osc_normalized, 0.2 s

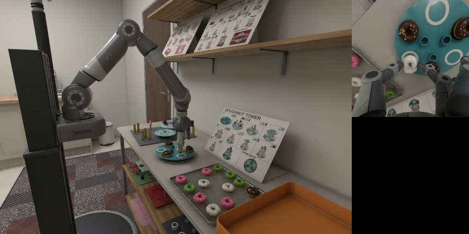R 531 -174 844, 0 0 -100, 61 79 0, 34, tips 0 -30 175, 30 122 159, 0 27 178, -30 122 159. Base. Camera 52 -991 1246, 46 85 -24, 88 -48 0

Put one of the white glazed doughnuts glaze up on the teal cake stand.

[-0.002, 0.000, -0.006, 0.000, 0.000, 0.000, 0.58, 0.000, 0.000, 0.000, 0.000, 0.000, 0.000, 0.000, 0.000, 0.000, 0.000, 0.000, 0.000, 0.000, 0.000, 0.000]
